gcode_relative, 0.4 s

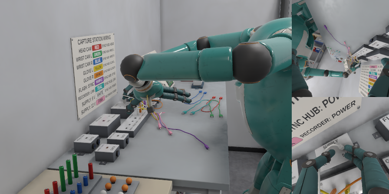R 699 -252 890, 61 1 -79, -33 -90 -26, 22, tips 0 -22 145, 12 18 146, -12 18 146. L 412 301 1001, -13 -73 -67, 97 6 -25, 126, tips 0 102 126, 12 -102 129, -12 -102 128. Base. Camera 208 1260 1275, 24 -94 -24, -97 -24 -3

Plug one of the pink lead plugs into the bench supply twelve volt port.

T1 G91 G1 X-44.1 Y16.7 Z36.2 A2.6 B4.3 C-2.6 S20.3
T1 M100 (thumb) 0.0 4.4 0.1
